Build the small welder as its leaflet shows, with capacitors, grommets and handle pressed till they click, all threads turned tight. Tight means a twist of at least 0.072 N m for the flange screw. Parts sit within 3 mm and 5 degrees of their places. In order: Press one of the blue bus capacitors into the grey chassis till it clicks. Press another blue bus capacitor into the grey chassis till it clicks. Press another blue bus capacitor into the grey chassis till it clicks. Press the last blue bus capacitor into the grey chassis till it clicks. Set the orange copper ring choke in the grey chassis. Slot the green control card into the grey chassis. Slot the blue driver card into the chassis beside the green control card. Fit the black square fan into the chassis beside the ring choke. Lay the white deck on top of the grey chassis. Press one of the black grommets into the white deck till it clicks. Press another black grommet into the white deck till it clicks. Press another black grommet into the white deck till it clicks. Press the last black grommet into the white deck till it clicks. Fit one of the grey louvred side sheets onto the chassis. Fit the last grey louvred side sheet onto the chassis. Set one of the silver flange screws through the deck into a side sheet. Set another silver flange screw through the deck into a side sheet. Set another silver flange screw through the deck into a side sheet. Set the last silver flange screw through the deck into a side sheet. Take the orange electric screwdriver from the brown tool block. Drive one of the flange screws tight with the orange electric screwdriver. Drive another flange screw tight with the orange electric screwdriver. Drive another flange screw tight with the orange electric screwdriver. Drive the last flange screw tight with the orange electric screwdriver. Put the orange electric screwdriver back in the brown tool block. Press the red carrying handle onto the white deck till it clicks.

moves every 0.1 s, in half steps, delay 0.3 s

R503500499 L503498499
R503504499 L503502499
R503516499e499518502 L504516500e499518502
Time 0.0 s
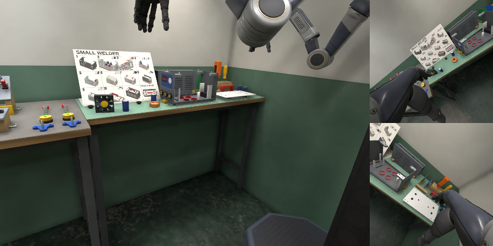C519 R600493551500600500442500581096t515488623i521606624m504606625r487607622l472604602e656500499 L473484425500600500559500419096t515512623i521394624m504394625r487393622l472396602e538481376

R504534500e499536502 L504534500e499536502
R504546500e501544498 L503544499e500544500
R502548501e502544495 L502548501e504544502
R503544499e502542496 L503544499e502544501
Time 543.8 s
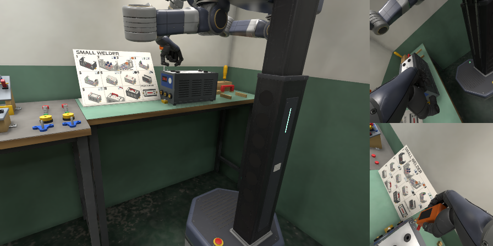C519 R465483547502600501413501549036t515520625i522571625m504572626r487572621l473568609e552462567 L481519495500600500416500445016t517475606i517431607m507457574r490459566l479461560e465483409

R569496571501514498500e556506553
R578502579498514499500e568506557
R582498576498512499500
R581496571501512498500t501535488
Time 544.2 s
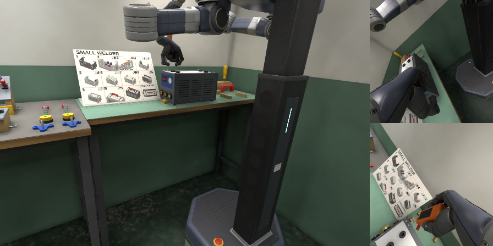C519 R473474554502600502416500555036t516520625i521571625m504572626r487572621l473568609e559460573 L482518494500600500417500445016t517475606i517431607m507457574r490459566l479461560e465483409

R580496569501512498500
R579498571501514498500
R576498574501514498500e573508532
R570498567500512500500
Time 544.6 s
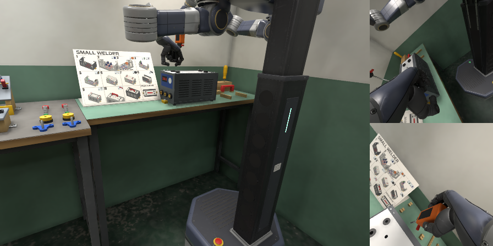C519 R493475573502600501423501564036t516520625i521571625m504572626r487572621l473568609e574463584 L482518495500600500416500445016t517475606i517431607m507457574r490459566l479461560e465483409

R558496554500508500500
R540496533501506498500
R523496518
R510496506
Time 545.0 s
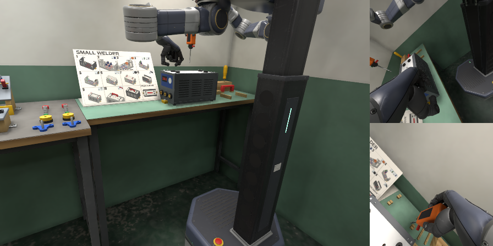C519 R506475586502600501428501570036t515520625i521571625m504572626r487572621l473568609e589465589 L482518495500600500417500445016t517475606i517431607m507457574r490459566l479461560e465483409

hold
hold
hold
R504498500
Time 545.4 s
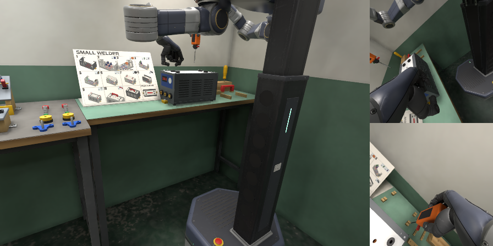C519 R510475590503600501430501571036t515520625i521571625m504572626r487572621l473568609e591466590 L482518495500600500417500445016t517475606i517431607m507457574r490459566l479461560e465483409

R508498501t500535488 B500503500
R512496503 B500506500
R514496503 B501508500
R517496507 B501510500
R522498511 B501512499
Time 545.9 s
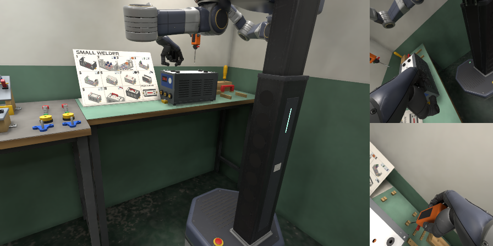C519 R511475590503600501430501571036t515521625i521571625m504572626r487572621l473568609e591466589 L481518494500600500416500445016t517475606i517431607m507457574r490459566l479461560e464483408

R526498510 B501513499
R526496510 B501514500
R527496513 B501515500
R526496510 B501514499
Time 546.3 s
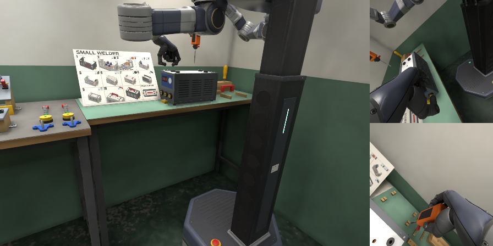C519 R510475590503600501430501571036t514521625i521571625m504572626r487572621l473568609e591468588 L477518492500600500416500445016t517475606i517431607m507457574r490459566l479461560e459483406

R524498510e523500503 B501513499
R524498510 B501512500
R524496510 B501511500
R519496507 B501509500
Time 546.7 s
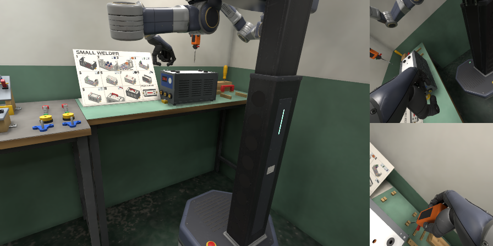C519 R510475590503600501430501571036t514521625i521571625m504572626r487572621l473568609e590469585 L471518489500600500416500445016t517475606i517431607m507457574r490459566l479461560e454483403

R513496505 B500506500
B500503500
hold
R506498500
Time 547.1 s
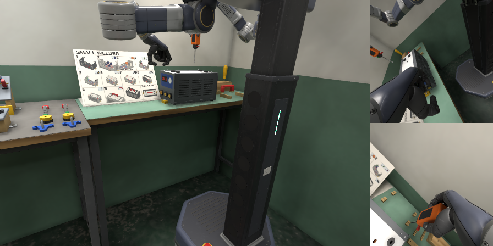C519 R510475590503600501430501571036t514521625i521571625m504572626r487572621l473568609e590469584 L467518487500600500416500445016t517475606i517431607m507457574r490459566l479461560e450483401

hold
hold
hold
R515504512500502500500e523496501
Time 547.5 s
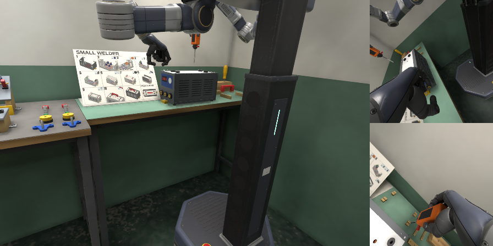C519 R510475590503600501430501571036t514521625i521571625m504572626r487572621l473568609e590469583 L467518487500600500416500445016t517475606i517431607m507457574r490459566l479461560e450483401

R531512531500504500500e549494500
R550524552500506500500e556510499
R561532567502506501500e558532495
R566538573502506501500e559540493
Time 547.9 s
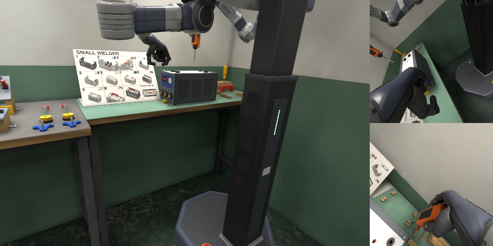C519 R512476592503600501431501572036t514521625i521571625m504572626r487572621l473568609e595469584 L467518487500600500416500445016t517475606i517431607m507457574r490459566l479461560e450483401

R566538573501508498500e556536490
R564536571501508498500e550532488
R564534571502508501500e546530486
R564536571502508501500
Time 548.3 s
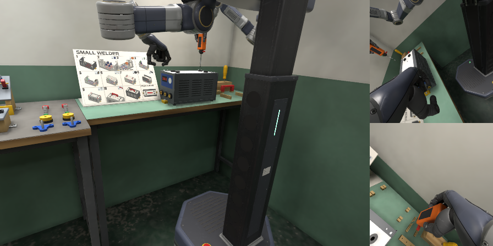C519 R525484608503600501434501575036t514521625i521571625m504572626r487572621l473568609e608476582 L468518487500600500416500445016t517475606i517431607m507457574r490459566l479461560e450483401

R564536571501508498500
R564536571501508498500
R563536570502508501500
R560536567502506501500
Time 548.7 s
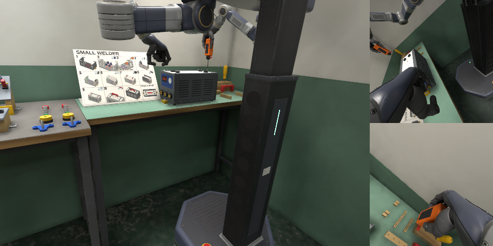C519 R539493624503600501439501579036t514521625i521571625m504572626r487572621l473568609e617483579 L468518487500600500416500445016t517475606i517431607m507457574r490459566l479461560e450483401

R555532563503506499500
R542528547503506499500
R528524528
R515518512
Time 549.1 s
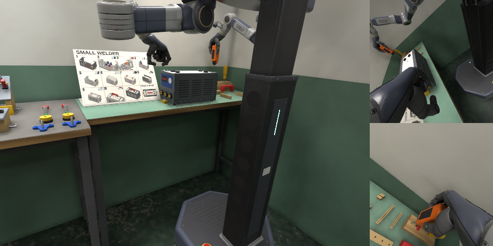C519 R554502642504600502444501583036t514521625i521571625m504572626r487572621l473568609e620488576 L468518487500600500416500445016t517475606i517431607m507457574r490459566l479461560e450483401

R504510501
R500504496
R500500496
hold
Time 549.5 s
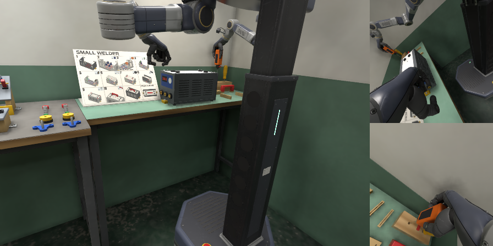C519 R558507646504600502445500584036t514521625i521571625m504572626r487572621l473568609e621491575 L468518487500600500416500445016t517475606i517431607m507457574r490459566l479461560e450483401

hold
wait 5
R500496496
hold
hold
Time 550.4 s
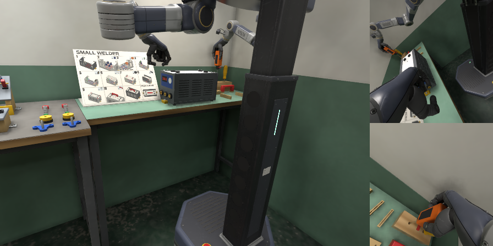C519 R557508646504600502445500584036t514521625i521571625m504572626r487572621l473568609e621491575 L468518487500600500416500445016t517475606i517431607m507457574r490459566l479461560e450483401

R501496498
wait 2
R499502497
R500508496500502500500
R500508496
R501506498
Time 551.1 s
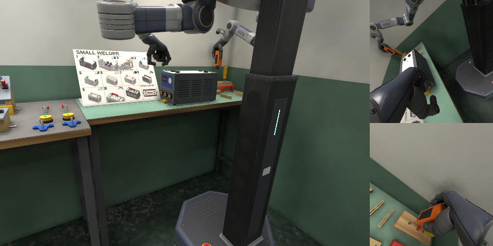C519 R557508646504600502445500584036t514521625i521571625m504572626r487572621l473568609e621491575 L468518487500600500416500445016t517475606i517431607m507457574r490459566l479461560e450483401

R501506498
R501506498
R501506498
R501506496
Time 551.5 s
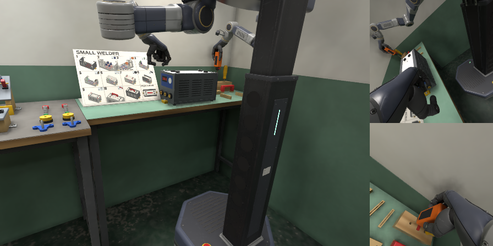C519 R557511646504600502446500584036t514521625i521571625m504572626r487572621l473568609e621493575 L468518487500600500416500445016t517475606i517431607m507457574r490459566l479461560e450483401

R501502496
hold
hold
R501512498
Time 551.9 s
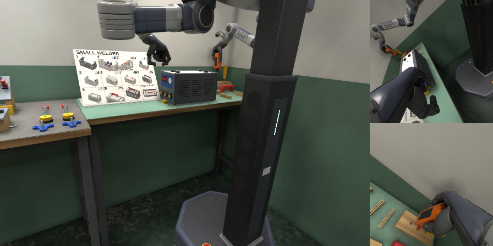C519 R557513645504600502446501584036t514521625i521571625m504572626r487572621l473568609e621494574 L468518487500600500416500445016t517475606i517431607m507457574r490459566l479461560e450483401

R501528498
R501536498e504518491
R501536496e504516491
R501532496e501516492
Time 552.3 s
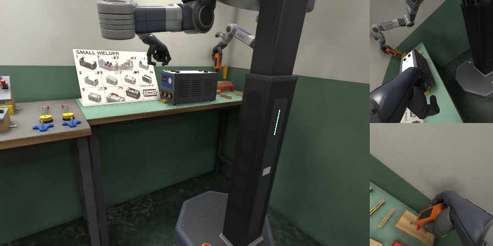C519 R557515645504600502446501584036t514521625i521571625m504572626r487572621l473568609e621496574 L468518487500600500416500445016t517475606i517431607m507457574r490459566l479461560e450483401

R501528498e500516494
R501520498e500512496
R501514498e499508497
hold
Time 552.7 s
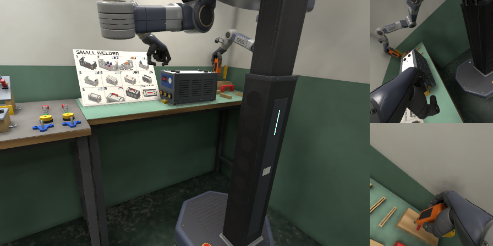C519 R557523646504600502446500584036t514521625i521571625m504572626r487572621l473568609e622500572 L468518487500600500416500445016t517475606i517431607m507457574r490459566l479461560e450483401

hold
hold
R501500498t501527492i499486496m501492497r501497500
Rt500509498i500495499m500497499r500499500
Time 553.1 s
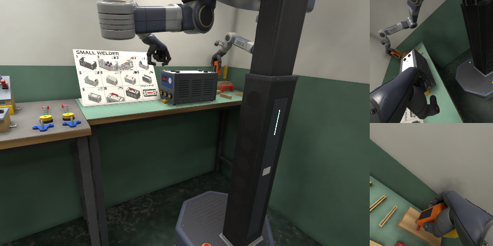C519 R557526646504600502446500584036t514520625i521571625m504572626r487572621l473568609e622501571 L468518487500600500416500445016t517475606i517431607m507457574r490459566l479461560e450483401

Rt500499500i500501500m500501500r500501500l500501500
Rt500498500i500502500m500502500r500502500l500503500
Rt500497500i500503500m500503500r500504500l500504500
Rt500497500i500504500m500504500r500505500l500505500
Rt500489500i500511500m500511500r500511500l500515500
R501498496t500492500i500509500m500508500r500508500
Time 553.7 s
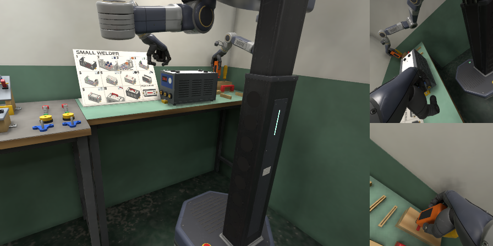C519 R557526646504600502446500584041t514518625i521573625m504574626r487574622l473570609e622501571 L468518487500600500416500445016t517475606i517431607m507457574r490459566l479461560e450483401

Rt500495500i500506500r500505500
R501498498
Rt501501500
hold
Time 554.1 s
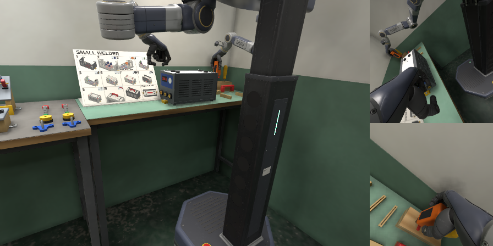C519 R557526645504600502446500584059t514509625i521583625m504583626r487584622l473584609e622501571 L468518487500600500416500445016t517475606i517431607m507457574r490459566l479461560e450483401

hold
R501486498
R501470498
R501454498
R501444498
R501438498
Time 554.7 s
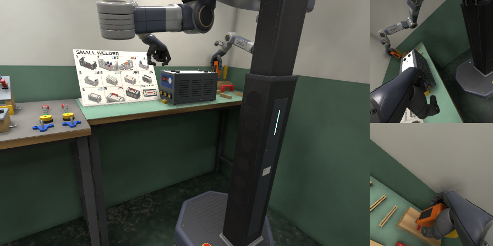C519 R557525646504600502446500584059t515510625i521583625m504583626r487584622l473585609e622500572 L468518487500600500416500445016t517475606i517431607m507457574r490459566l479461560e450483401

R506438496e502462512
R526444489499500502500
R549452479t500504500i500496500m500495500r500496500l500496500
R569464467499500504500t500511500i500489500m500489500r500489500l500490500
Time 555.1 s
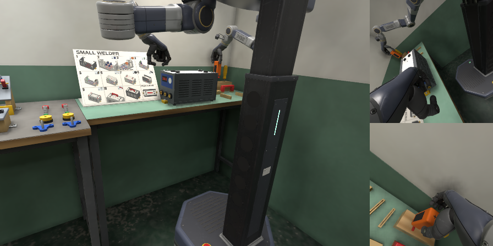C519 R557512645504600502446500584059t515510625i521583625m504583626r487584622l473585609e622493575 L468518487500600500416500445016t517475606i517431607m507457574r490459566l479461560e450483401

R582478462498500506500t500509499i500496499m500498499r500494500l500495500
R579510465t500501500i500498500m500497500r500498500
R563542471497500503500t500503500i500496500m500497500r500497500l500497500e541538456
R537572482t500508499m500495500e525548458
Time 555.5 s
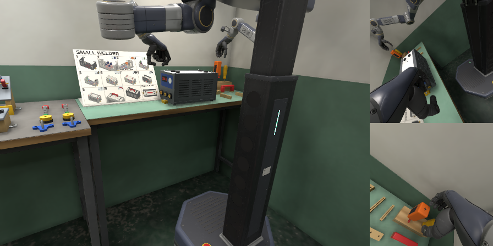C519 R568503640502600502446500584046t515516625i521577626m504576626r487577622l473579609e631493570 L467518487500600500416500445016t517475606i517431607m507457574r490459566l479461560e450483401

R514590493t501522495i499488498m500493498e508554464
R501596496t500501500i500499500m500499500
R501596498
R501596498
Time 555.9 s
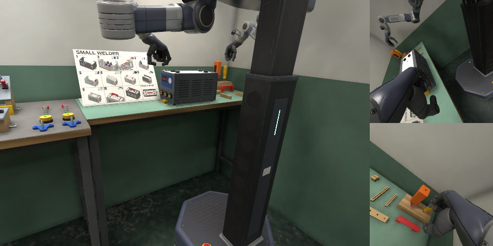C519 R580514635500600500446500584036t515523624i521573625m504573625r487574622l473575609e637503560 L468518487500600500416500445016t517475606i517431607m507457574r490459566l479461560e450483401

R501592498e491544468
R501582498e493536474
R501568498e492530477
R501546498
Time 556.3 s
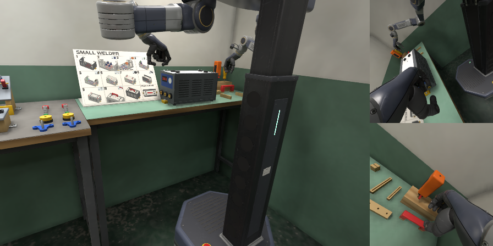C519 R580536635500600500446500584036t515522624i521572625m504573625r487573622l473575609e635515553 L468518487500600500416500445016t517475606i517431607m507457574r490459566l479461560e450483401

R501524498
R501510498
hold
hold
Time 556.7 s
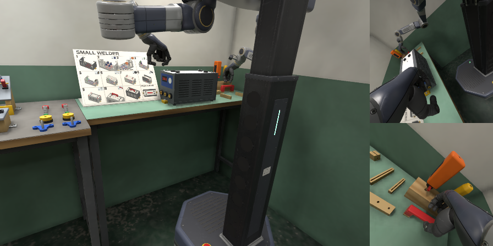C519 R580550635500600500446500584036t515521624i521572625m504573625r487573622l473575609e633519550 L468518487500600500416500445016t517475606i517431607m507457574r490459566l479461560e450483401

hold
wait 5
R502514501
R500528500
R499530497
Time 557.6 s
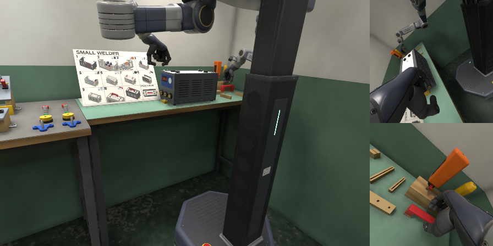C519 R580550635500600500446500584036t515521624i521572625m504573625r487573622l473575609e633520550 L468518487500600500416500445016t517475606i517431607m507457574r490459566l479461560e450483401

R501522498
R501514498
R500508500
Rm500504501
